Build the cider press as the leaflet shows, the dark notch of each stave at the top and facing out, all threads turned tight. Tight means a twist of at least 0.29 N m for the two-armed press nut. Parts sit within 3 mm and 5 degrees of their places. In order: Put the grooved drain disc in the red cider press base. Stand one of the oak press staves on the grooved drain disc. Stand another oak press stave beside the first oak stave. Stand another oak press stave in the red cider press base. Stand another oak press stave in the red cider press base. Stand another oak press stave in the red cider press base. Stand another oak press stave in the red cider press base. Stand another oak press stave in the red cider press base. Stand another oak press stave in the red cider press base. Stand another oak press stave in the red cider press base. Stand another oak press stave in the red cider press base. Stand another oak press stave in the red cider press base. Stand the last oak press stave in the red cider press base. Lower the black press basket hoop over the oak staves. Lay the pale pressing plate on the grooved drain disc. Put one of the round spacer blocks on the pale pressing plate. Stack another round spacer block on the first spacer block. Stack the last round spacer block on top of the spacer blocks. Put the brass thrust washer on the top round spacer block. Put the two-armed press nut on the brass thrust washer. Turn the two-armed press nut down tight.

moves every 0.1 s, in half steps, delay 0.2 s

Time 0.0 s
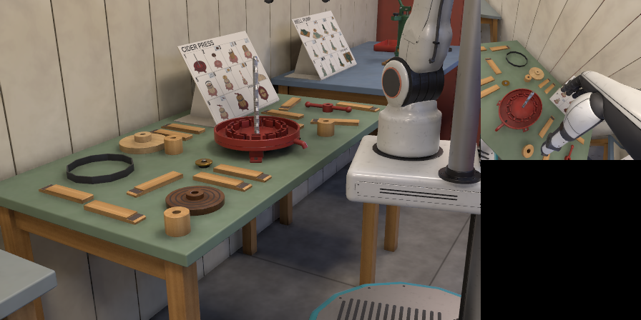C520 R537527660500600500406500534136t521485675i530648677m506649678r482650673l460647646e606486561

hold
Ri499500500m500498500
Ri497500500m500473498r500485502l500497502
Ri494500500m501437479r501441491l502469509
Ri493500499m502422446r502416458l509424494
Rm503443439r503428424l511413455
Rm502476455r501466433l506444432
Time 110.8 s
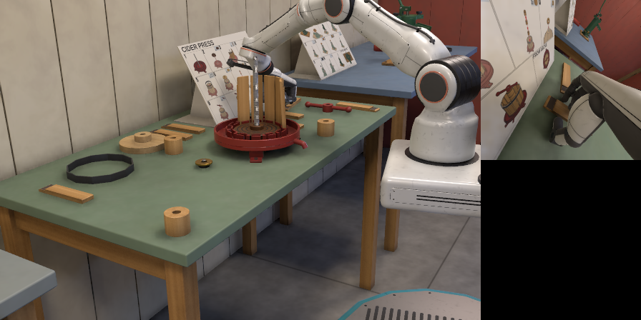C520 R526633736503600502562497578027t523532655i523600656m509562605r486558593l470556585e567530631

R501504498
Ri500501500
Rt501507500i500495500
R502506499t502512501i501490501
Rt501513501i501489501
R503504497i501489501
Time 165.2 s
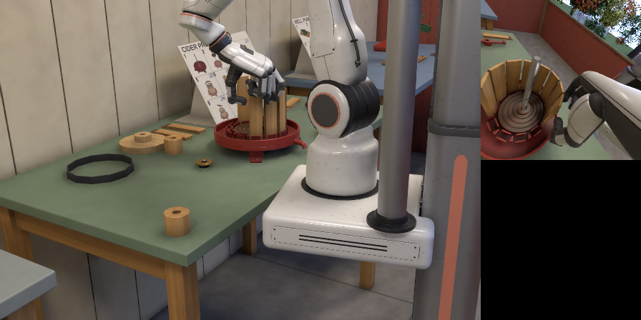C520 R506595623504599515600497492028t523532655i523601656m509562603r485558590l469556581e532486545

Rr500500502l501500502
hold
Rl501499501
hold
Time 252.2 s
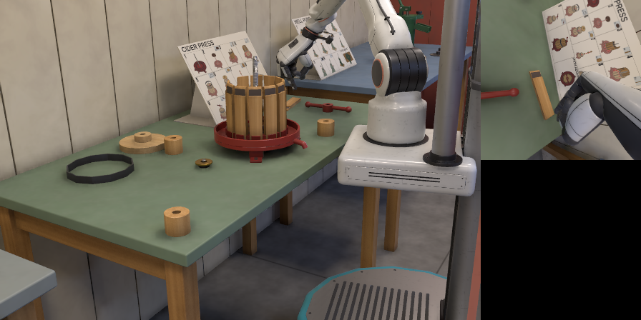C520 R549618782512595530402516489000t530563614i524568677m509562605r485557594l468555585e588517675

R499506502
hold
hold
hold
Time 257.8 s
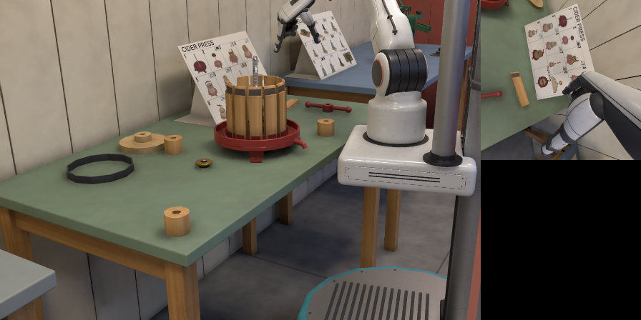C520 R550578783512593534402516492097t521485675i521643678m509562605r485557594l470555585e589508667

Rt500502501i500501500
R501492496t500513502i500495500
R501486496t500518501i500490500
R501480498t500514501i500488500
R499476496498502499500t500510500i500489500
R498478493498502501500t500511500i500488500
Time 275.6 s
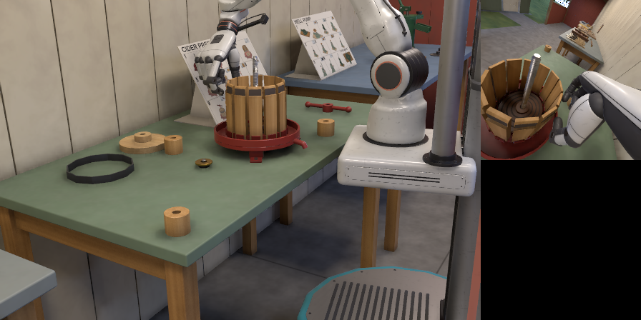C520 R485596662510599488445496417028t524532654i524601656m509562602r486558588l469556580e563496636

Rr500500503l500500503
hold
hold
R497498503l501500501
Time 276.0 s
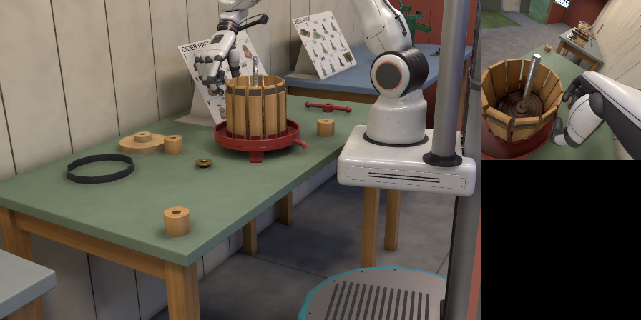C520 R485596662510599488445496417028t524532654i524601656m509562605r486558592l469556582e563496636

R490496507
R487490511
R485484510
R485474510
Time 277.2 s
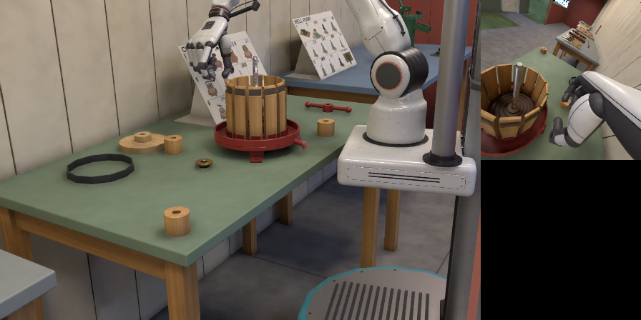C520 R479586666510599488445496417028t524532654i524601656m509562605r486558594l470556585e561498638

Rt500494507i499512504m500502507r500500502
Rt500471518i499536507m498519533r499503521l501498509
Rt499444514i503564499m496566553r495536556l498509541
Rt496428491i506565489m497609537r494593559l491559563
Rt497445479i507541488m499596512r495615530l482612533
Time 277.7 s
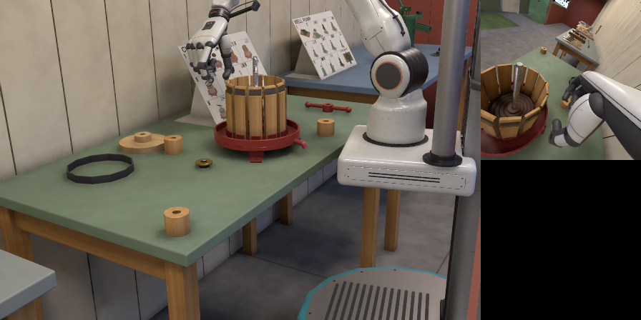C520 R479586666510599488445496417045t524524663i522614661m508565616r486557599l470555587e561498638

R502498501t496470480i505523489r500586498l486612491
Rt501490490m501520492r503538488l495565470
Rt501497496m500511495r502517491l502521479
Ri500501499r501510494l502506492
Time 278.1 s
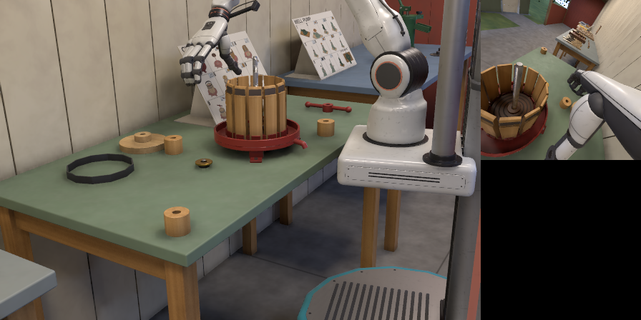C520 R479586666510599488445496417136t520453656i529677651m505671655r479658657l457638647e561498638

R501496498t500502500i500497503m500500502r500502501l503497503
R499480496t500509506i500491510m500491510r500496505l502495506
R492466491501500498500t500507508i500494506m500495505l500499502
R473468480t500504504i500497502m500498501r500494505l500501499
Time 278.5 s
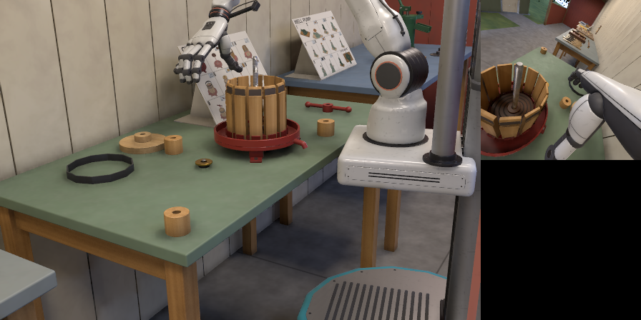C520 R479586666510599488445496417136t521448649i530684648m506685649r482684645l457676621e561498638

R450482463501500496500t500501500i500497502m500498502r500498502l501500500
R430504446502502494500t500503503i500496504m500495505r500496504l501499501
R416520436503502497500t500503503i500497504l500499501
R412530431503504497500t500502504i500498503
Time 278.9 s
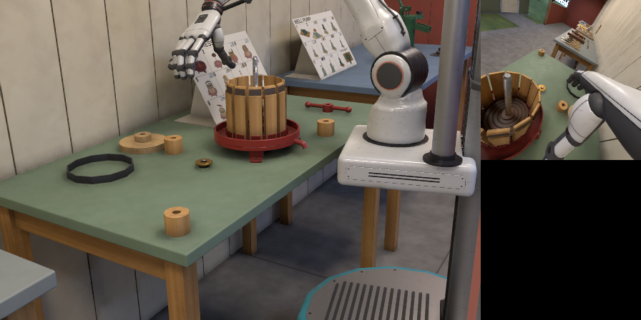C520 R473580662512599489445497417136t521454655i530678654m506679655r482677652l458672626e558499637

R414532431504504499500t500506503i500498501m500499500
R416536432506506502500t500500501i500499501
R416538432505506504500t500498499
R416540432505506506500t500497499m500501500
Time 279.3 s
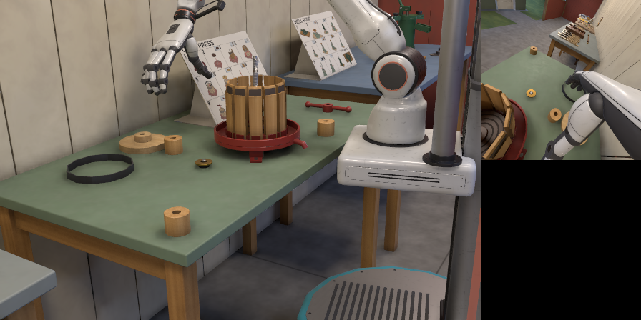C520 R454586648516598491443502418136t521458659i530674659m506674660r482675654l459669628e547505635

R418540432506508508500
R418540430505508510500
R419540433505508510500
R419544433505508510500
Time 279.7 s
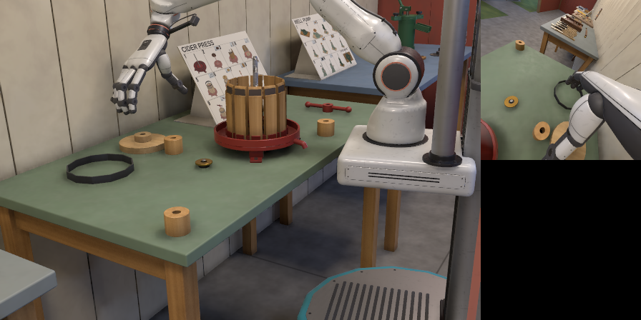C520 R435595634515599494439504421136t521458659i530674659m506674659r482675654l459669628e536513630

R419546433505510512500
R423550434504510514500
R425554435504510514500
R435562444504508514500
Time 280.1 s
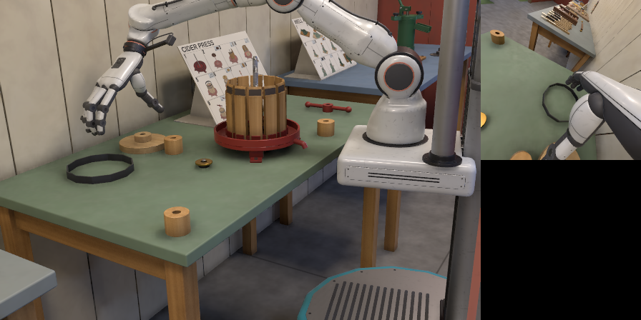C520 R416605619510599497434505425136t521458660i530674659m506675660r482675654l459669628e526522624

R447566453502506513500
R469560472501504511500
R486544490
R498522501500502506500
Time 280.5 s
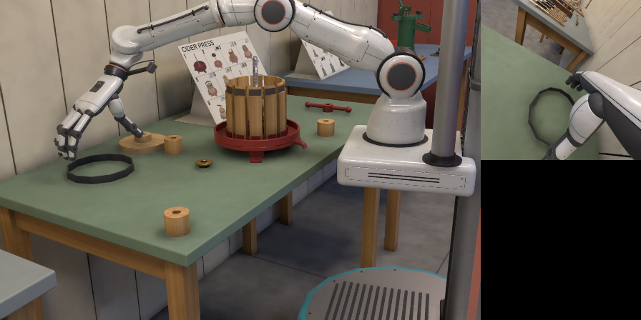C520 R401618607504600499429502429136t521458660i530674659m506675660r482675654l459669628e519533618

hold
R501496502
hold
hold
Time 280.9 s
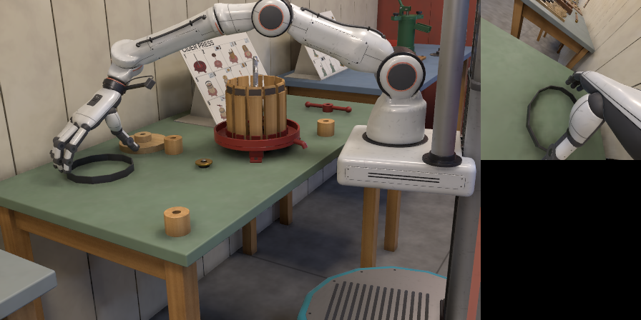C520 R399625605501600500428500430136t521458660i530674659m506675660r482675654l459669628e518535618

hold
hold
R503496503
hold
hold
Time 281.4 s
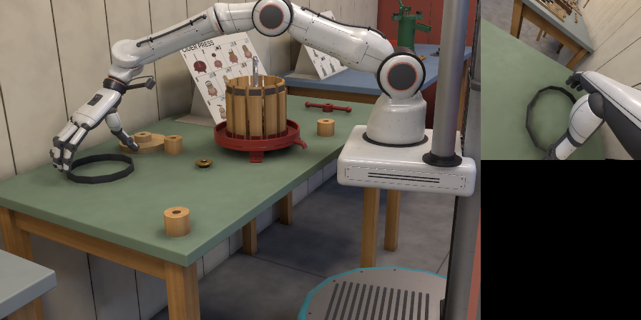C520 R399625605500600500428500430136t521458660i530674659m506675660r482675654l459669628e518535618

hold
R499506504
R494514505
R497518503
R499518502
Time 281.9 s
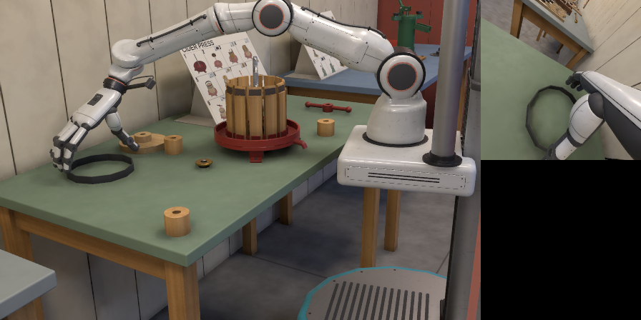C520 R399625606500600500428500430136t521458660i530674659m506675660r482675654l459669628e518535618

R502512501
R502506501
hold
hold
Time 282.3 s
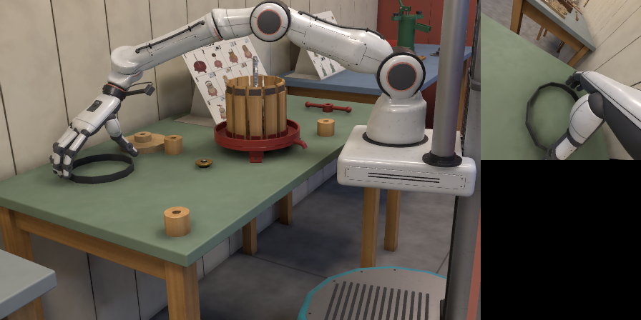C520 R398630606500600500428500430136t521458660i530674659m506675660r482675654l459669628e517538618

Rt500507504i500494505m500494505r500494505l501493506
Rt500512507i500488510m500489510r500489510l501488511
Rt500513507i500487510m500488510r500488510l501487511
Rt500508505i500487509m500488509r500488509
Rt500499501i500498500m500501499r500495503l500500499
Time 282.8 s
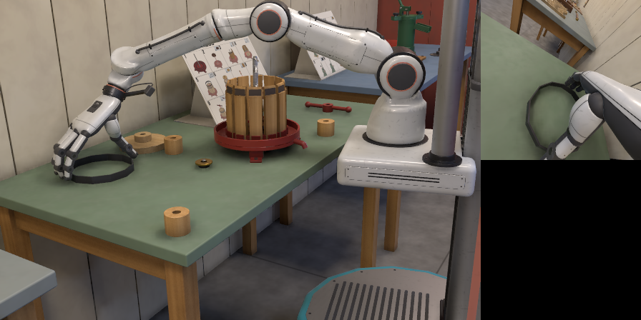C520 R398630606500600500428500430136t521463663i530669664m506670664r482670659l460661636e517538618

Rt500498499i500498500m500501497l500502498
Rt500503500i500497499
Rt500505501i499496501m500498499
Rt500508503i499491505m500494504r500499501l500499501
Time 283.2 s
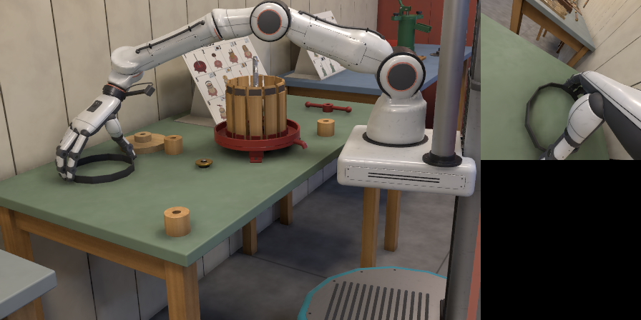C520 R398630606500600500428500430136t521466666i530664667m506665668r482660666l460656639e517538618

Rt500507503r500496503l500496503
R502498501t500507503i500489506m500494504r500495503
Rt500508503l500497503
hold
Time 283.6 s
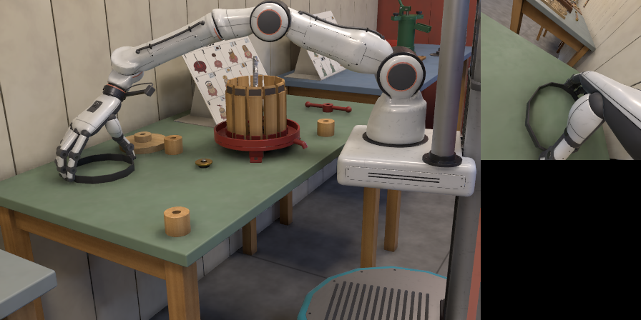C520 R398629606500600500428499430136t522469666i530664668m506663669r482660667l460656640e517538618

R506490502t499508502m500496501
R508472502
R520444510501496496500
R540418520500492494500t496505501i500489504m500494501r501497501
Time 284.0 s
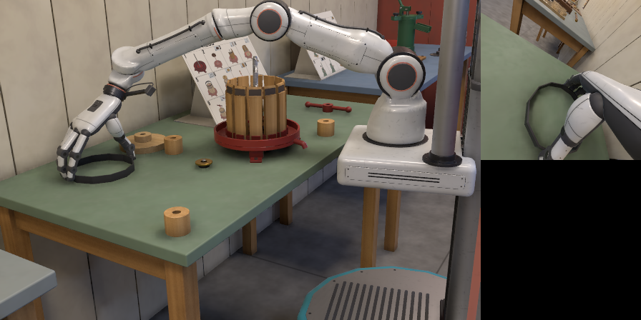C520 R398629606500600499428499430136t523470667i530664668m506663670r482657669l460653642e517537618

R561408528498488491500
R575410534496484491500
R583416538495482490500
R588418540495482488500
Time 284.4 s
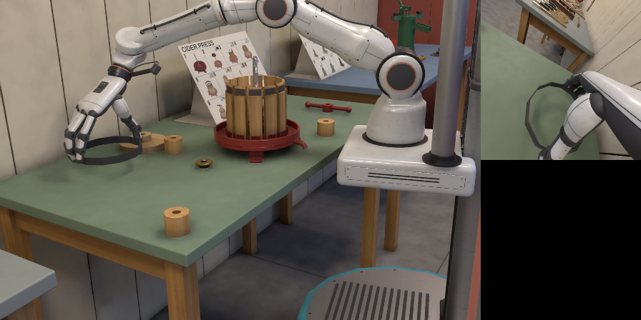C520 R406615610503600500432502426136t523471667i530665668m506664670r482658668l460653642e522528620

R591422539497482489500
R593424539496480491500
R592424541496480493500
R592426541496482493500t496504501r501496501
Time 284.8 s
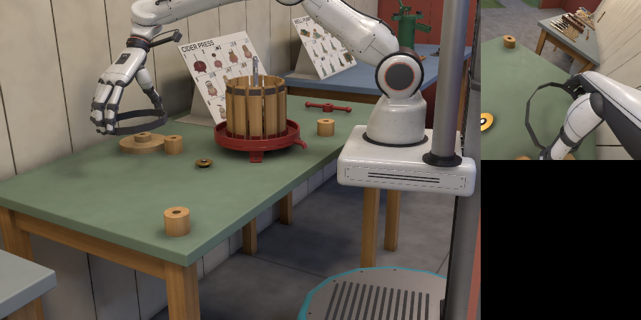C520 R425598617509600498443503418136t523471667i531665668m506664670r482658668l460653642e532515623

R595426540496482493500
R597428539495482494500
R595430540497482495500t496505501i499488505m500495501
R598430541497480497500
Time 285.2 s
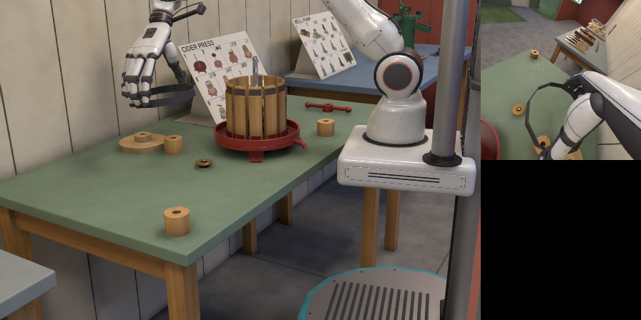C520 R445583625511599497455503411136t522471667i531664668m506664670r482658668l460653642e544504625

R599432539498482499500
R599436539498482499500
R601436540499482502500
R605440541499482504500
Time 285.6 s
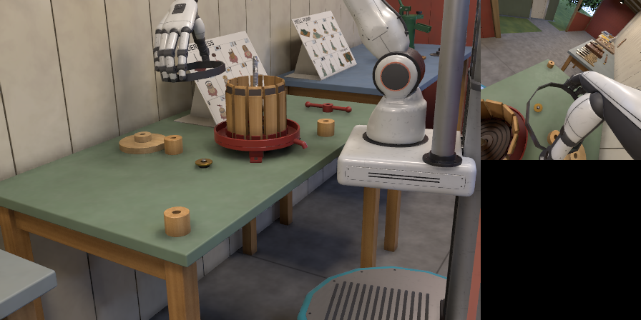C520 R466569633511599497468501405136t521471667i530664668m506664670r482658668l460653642e557495625

R607448539499482504500
R609454540500480506500
R602470536502482507500
R589492530503486505500
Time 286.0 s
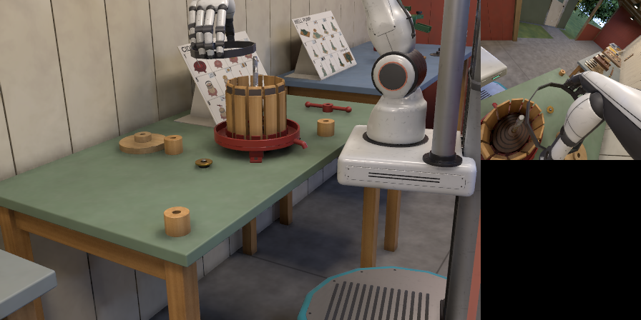C520 R485558640506600498480499402136t521471667i530664668m506664670r482658668l460653642e572488622

R562518522502490501500t498505501
R532542511501494498500
R513556504
R506554502501498498500
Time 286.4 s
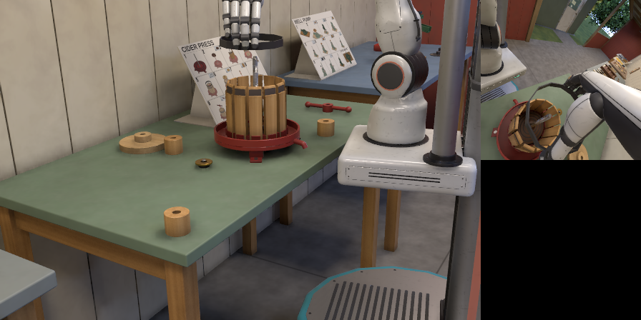C520 R506555647499600500492500400136t521471667i531664668m506664670r482658668l460653642e584485617

R502550501
R502550499t498504501m500496501r500495502
R502546499
R502542499
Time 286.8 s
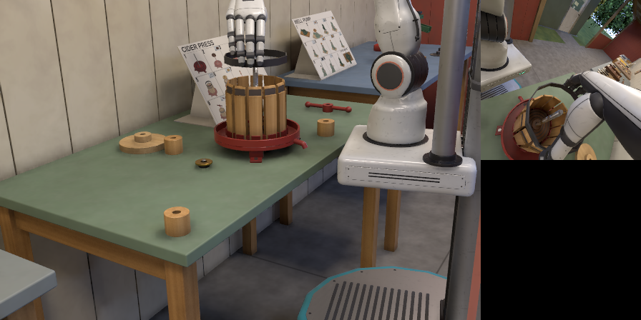C520 R507567648501600500494500400136t521471667i530664668m506664670r482658668l460653642e582485618

R502528499
R502512501
hold
hold
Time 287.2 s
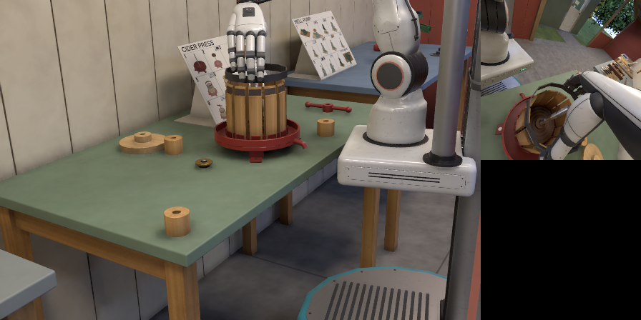C520 R508577648501600500494501400136t522471667i530664668m506664670r482658669l460653642e581486619

Rr501494502
hold
R501496498
hold
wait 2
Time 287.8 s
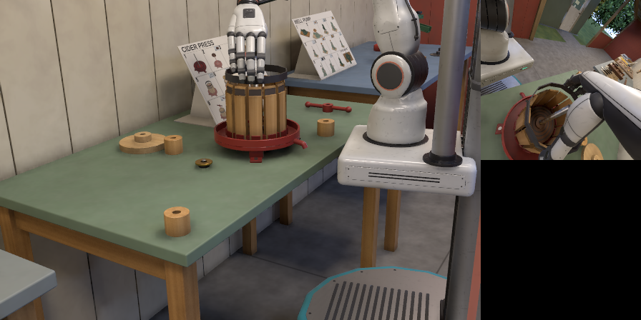C520 R507577648501600501494501400136t522470667i530664668m506664670r482657669l460653642e581486619

R500500500
R498504501498500499500
R498508501
R499508502
R502506501
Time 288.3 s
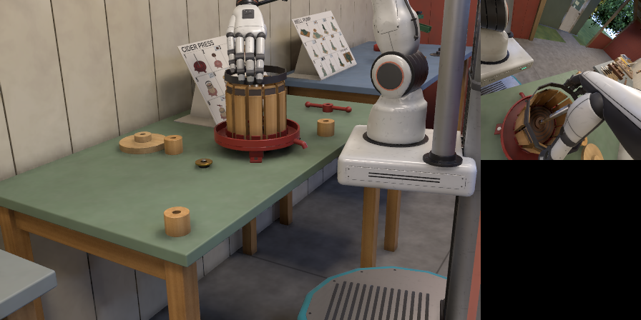C520 R507578648501600500494500400136t522470667i530664668m506664670r482657669l460653642e580486620

R502506499
R502508499
R502508501
R502508501
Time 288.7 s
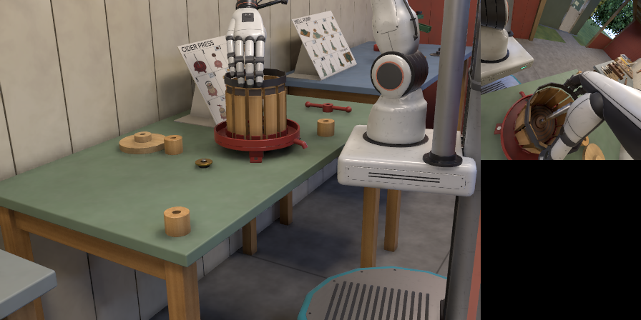C520 R507580648501600500494500400136t522470667i530664668m506664670r482657669l460653642e579486621

R502508501t496504501
R502510499
R502510499
R501508498
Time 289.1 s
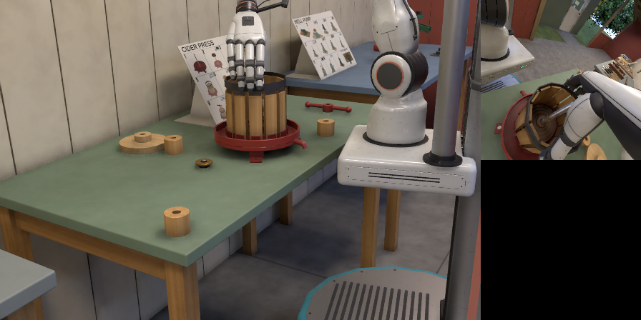C520 R507583648501600500494500400136t522470667i530664668m506664670r482657669l460653642e579487621

R500508500
R502508501
R502508501
R502506499
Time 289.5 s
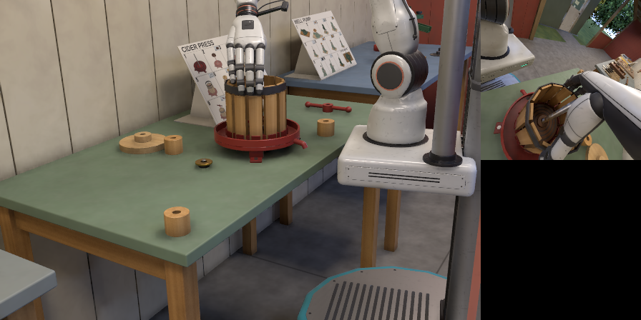C520 R507586648501600500494500400136t521470667i530664668m506663670r482657669l460653642e578487621

R502498501
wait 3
R501498498
hold
hold
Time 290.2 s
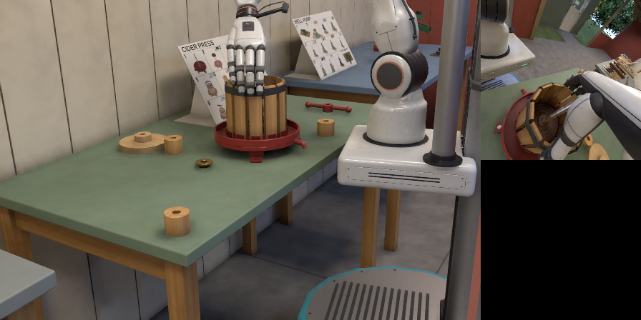C520 R507586648501600500494500400136t521470667i530664668m506663670r482657669l460653642e578487622

R502498501t498505501r501495502
Rt501502501i500494502m500498500r500498501
Rt500499500i500501500m500501500r500500499
R502496501t496499499i500501499m500501499r500501499l500501499
Rt500498499i500502499m500502499r500502499l500502498
R502494499t500498498i500502498m500502498r500502499l500503498
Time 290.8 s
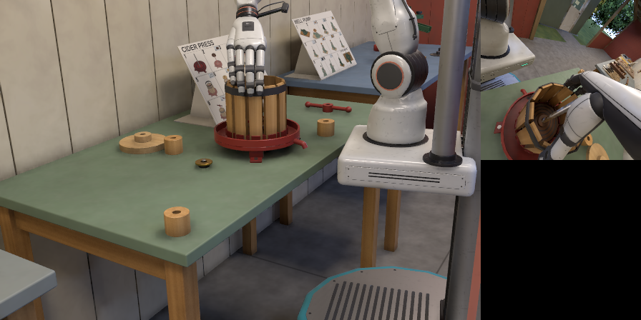C520 R507586648501600500494500400136t522469667i530665668m506664669r482658669l460653642e578487622

Rt501497498i500503497m500503497r500503498l500504497
R500496500t499493496i500508493m500508493r500510491l500513489
R500496500t500494496i499506494m500506494r501509492l499513489
Rt500495497i499503496r501507493
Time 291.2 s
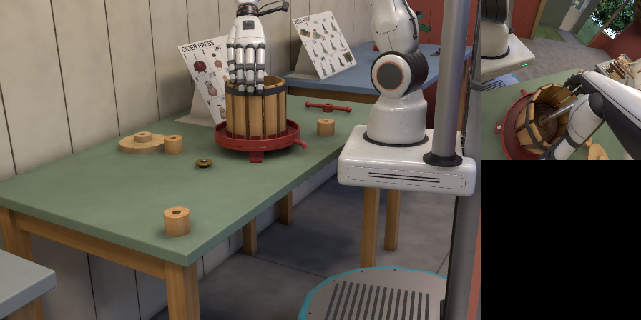C520 R507585648501600500494500400136t521466665i531668665m506667667r482661667l460656639e578487621

Rr500506496
Rt500499500i500499500r500504497
Rl500501499
R502496501
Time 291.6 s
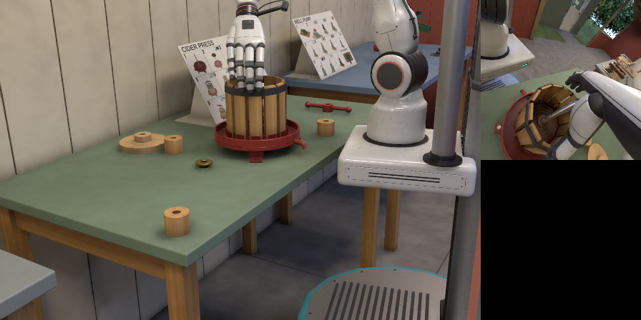C520 R507585648501600500494500400136t521460661i530672660m506673661r482671658l459668630e578487621

R502486501
R502472499
R502462499
R500456500
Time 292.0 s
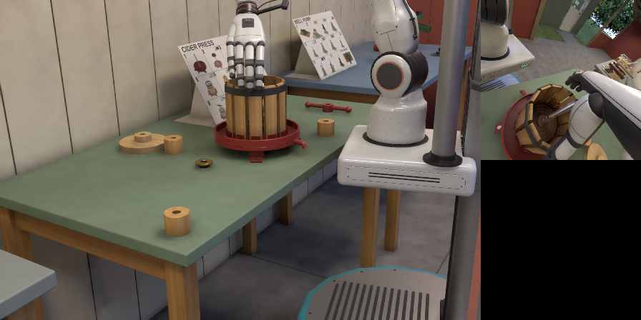C520 R507584648501600500494500400136t521460661i530672660m506673661r482673656l459669629e579487621

R500450500
R502446501
R502440501
R500434500
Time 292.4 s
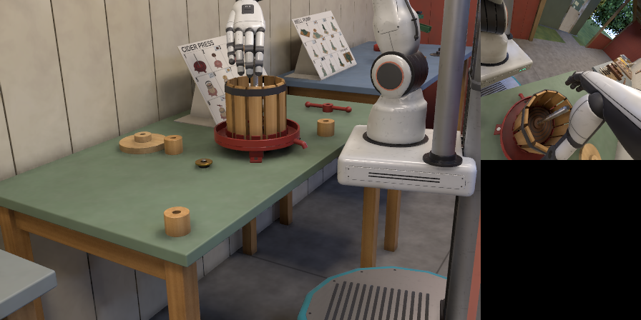C520 R507575648501600500494500400136t521460661i530672660m506673661r482673656l459669629e581486619

R500444500
R502458501
R502478501
hold
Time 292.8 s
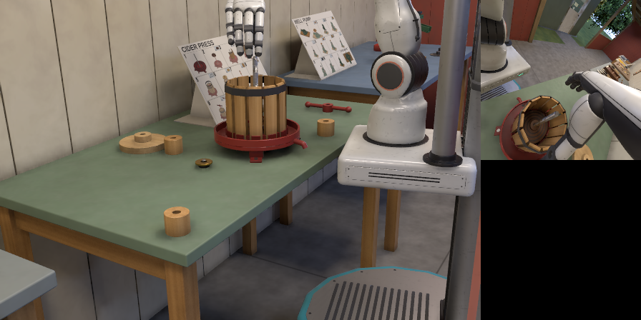C520 R507560648500600500494500400136t521460661i530672660m506673661r482673656l459669629e583485618

hold
hold
hold
Rt500503502i501497504m500498502r500498501
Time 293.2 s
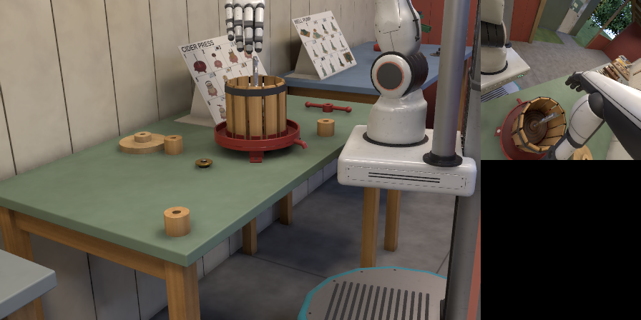C520 R507559648501600500494500400136t521460661i530672660m506673661r482673656l459669629e583485618

Rt502510507i502491508m501493506r499472507l501491508
Rt499518511i503485513m502485512r500412493l504445523
Rt498521511i503482512m503487511r502395459l509399500
Rt503515507m502483510r504420436l510400454
Rt501508503i501490504r503469450l507444435
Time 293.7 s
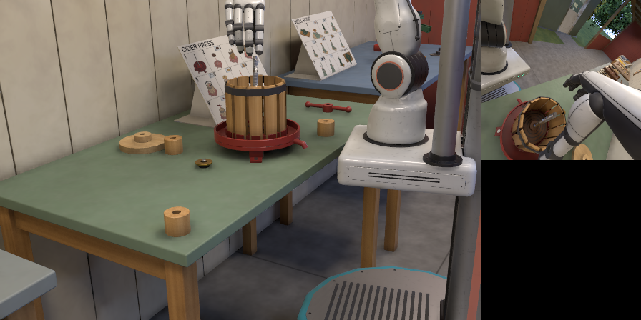C520 R507559648501600500494500400136t521472670i532662671m507663670r482611660l461635649e583485618

Rt501503501r501493474l502486457
Rm500498501r501499491l500500486
Rr501500494l500501496
Rl501500497
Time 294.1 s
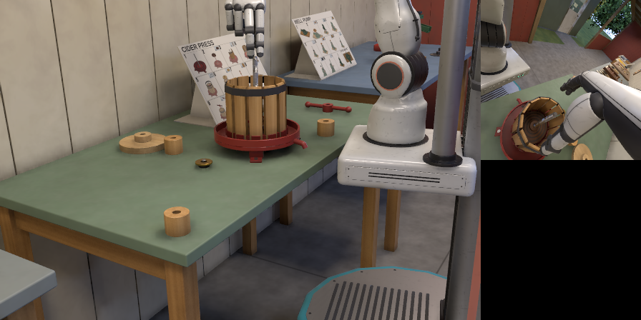C520 R507559648501600500494500400136t522484675i534649677m509649678r485557598l469555588e583485618

Rl501500498
Rl501500499
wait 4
R500486500t500510501i500492501m500496500
R496474501498502499500t500515501i500486501m500490500
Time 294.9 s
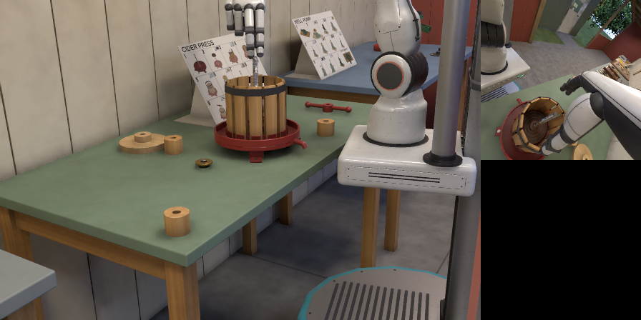C520 R507559648501600500494500400136t521484675i534649677m509649678r486557594l470555585e583485618

R485472502498506499500t500517501i500485501m500488500
R472480504499510498500t500514500i500487500m500488500
R453496503497516495500t500514500i500487500m500488500
R440516506497520495500t500515500i500488500m500488500
